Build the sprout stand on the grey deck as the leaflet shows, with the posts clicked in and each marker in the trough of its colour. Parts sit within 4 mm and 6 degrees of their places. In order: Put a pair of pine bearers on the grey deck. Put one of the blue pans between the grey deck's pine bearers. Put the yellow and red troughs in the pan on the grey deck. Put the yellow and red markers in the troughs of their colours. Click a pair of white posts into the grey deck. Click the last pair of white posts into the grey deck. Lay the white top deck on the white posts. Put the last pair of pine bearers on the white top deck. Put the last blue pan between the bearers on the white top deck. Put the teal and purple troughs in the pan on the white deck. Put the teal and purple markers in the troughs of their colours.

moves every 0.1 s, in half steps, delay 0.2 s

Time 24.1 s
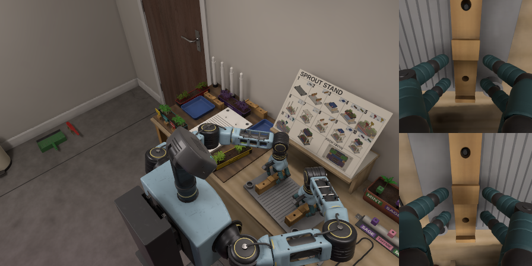C544 R579793429499600501447499585042t519471631i519529631m481529631r481471631e572718355 L556793473499600498447501585042t519529630i519471631m481471631r481529631e480733486

R498420500 L436456568500464500500t500497501i500503501m500504501r500497501
R496438502 L422472582500456500500i500502501m500502501r500498501
L414482588500452502500
R498484500 L414484588500452502500t500491497i500515495m500514495r500486496
R498496498 L414484588500452502500t500481492i500529486m500528487r500472487e417490542
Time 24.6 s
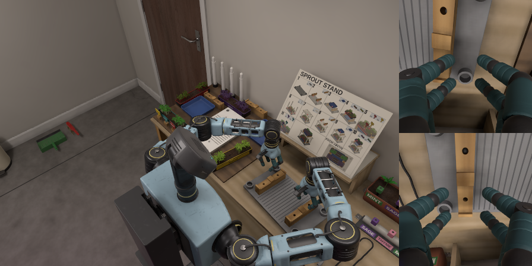C544 R579778429499600501447499585042t519471631i519529631m481529631r481471631e572712353 L547781482500600498433501574025t519521631i519480631m481480631r481521631e471729496

L414484588500452502500t500501501i500498501m500498501r500502501
L414484588502452502500i500488504
L414484588502450502500
L414484588502450502500
L414482588500452502500t500501500
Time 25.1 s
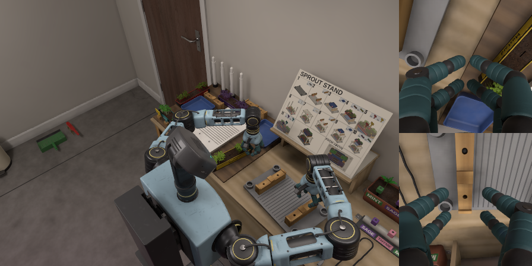C544 R579776429499600501447499585042t519471631i519529631m481529631r481471631e572712353 L527778503500600498410501543015t519517631i519486630m481485630r481515630e449728506

L414482588500452502500
L415482590502452502500
L415484590502452502500
L414484588502452500500e440484502
L414484586502452500500e444482500
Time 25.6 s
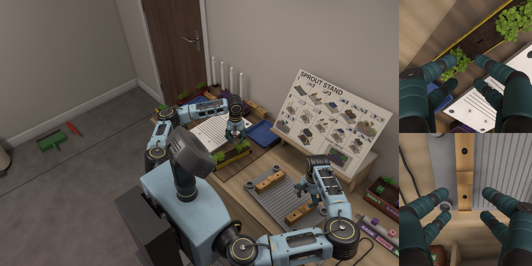C544 R579776429499600501447499585042t519471631i519529631m481529631r481471631e572712353 L509774523500600499400500508021t519519631i519481631m481481631r481519631e433726508

L416482586502452500500
L416482586502450500500
L418482586500452500500
L416484586500452502500
L418484582502454502500
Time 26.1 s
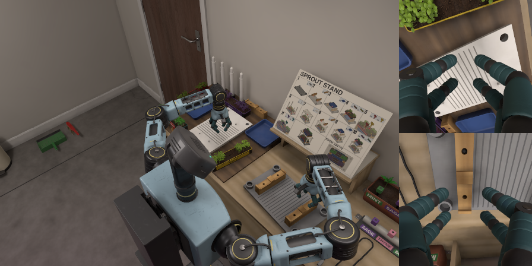C544 R579776429499600501447499585042t519471631i519529631m481529631r481471631e572712353 L492771541501600499404500473021t519519631i519481631m481481631r481519631e422723508

L424484576502456502500
L436486564502462500500
L451488549502472500500
L467492533502482500500
hold
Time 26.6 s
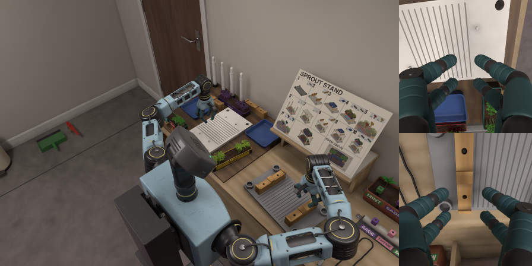C544 R579776429499600501447499585042t519471631i519529631m481529631r481471631e572712353 L476768558500600499417500444021t519519631i519481631m481481631r481519631e419722507

L494496504502496502500
hold
hold
hold
hold
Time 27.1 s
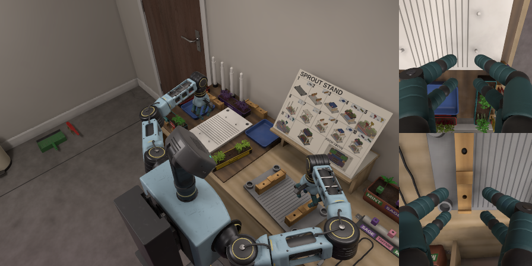C544 R579776429499600501447499585042t519471631i519529631m481529631r481471631e572712353 L473768562500600500420500439021t519519631i519481631m481481631r481519631e419721508

L500498496
L502498494
R502500496
hold
hold
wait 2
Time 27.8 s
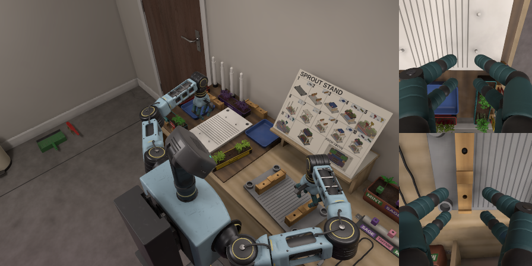C544 R579776429499600501447499585042t519471631i519529631m481529631r481471631e572712353 L473768561500600500420500439021t519519631i519481631m481481631r481519631e419721508

B501504500
B502514500
B505528500
B508541500
B510551500
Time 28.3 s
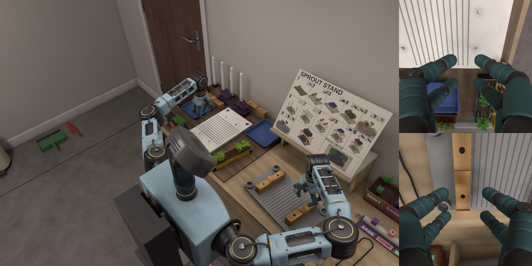C544 R578777431499600501447498585042t519471631i519529631m481529631r481471631e571712355 L472767563499600501420500439021t519519631i519481631m481481631r481519631e418721509

B510555500
B510554500
B509548500
B507538499
B504524499
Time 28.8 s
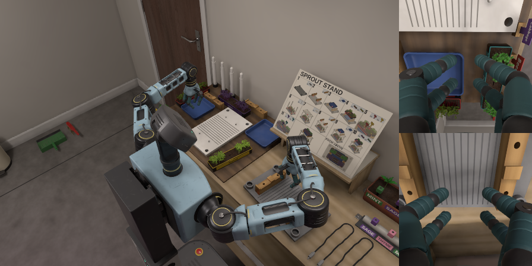C544 R564776459500600501447499585042t519471631i519529631m481529631r481471631e558712382 L458768591500600500420500439021t519519631i519481631m481481631r481519631e404721537

B502510500
hold
hold
hold
hold
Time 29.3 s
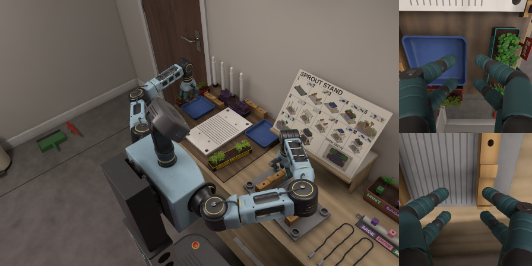C544 R562776463499600501447499585042t519471631i519529631m481529631r481471631e555712387 L456767595500600500420500440021t519519631i519481631m481481631r481519631e401721542

hold
R498498498
hold
hold
hold
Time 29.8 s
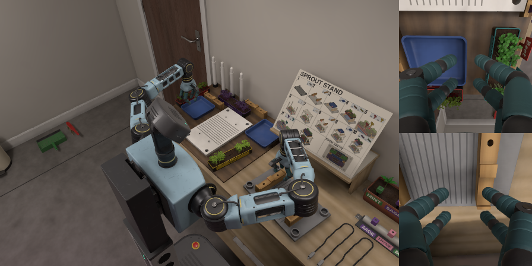C544 R561776464499600501447499585042t519471631i519529631m481529631r481471631e555712387 L456768596500600500420500440021t519519631i519481631m481481631r481519631e401721542

hold
L498518498
L498538500
L496566502
L494584504
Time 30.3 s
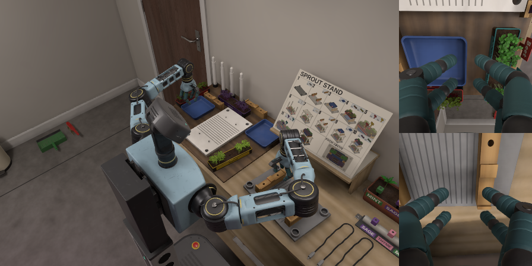C544 R561776464499600501447499585042t519471631i519529631m481529631r481471631e555712387 L456769596500600500420500440021t519519631i519481631m481481631r481519631e401722542

L492592504
L492590502
L494576502
L496558500
L498534500
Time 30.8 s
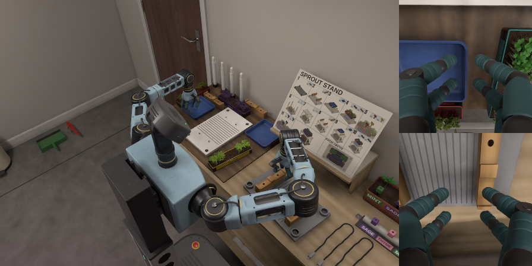C544 R561776464499600501447499585042t519471631i519529631m481529631r481471631e555712387 L455788597499600500420499440021t519519631i519481631m481481631r481519631e402727542

hold
hold
hold
hold
L486506512
L475514527500502498500
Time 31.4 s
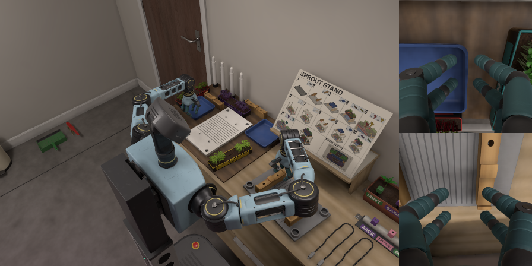C544 R561776464499600501447499585042t519471631i519529631m481529631r481471631e555712387 L454793598500600500420500440021t519519631i519481631m481481631r481519631e402729542

L473530529
L481540521
L490542508
L496536500
L500522498
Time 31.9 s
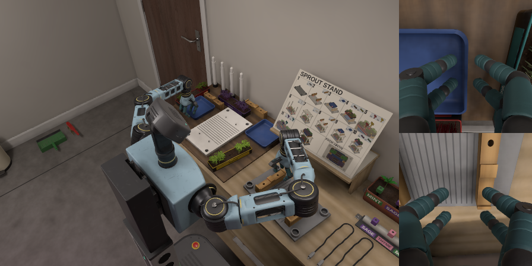C544 R561776464499600501447499585042t519471631i519529631m481529631r481471631e555712387 L451799602501600499420500440021t519519631i519481631m481481631r481519631e405731542

L500510498
hold
Lt500494500i500505500m500505500r500495500
hold
Lt500494500m500505500r500495500
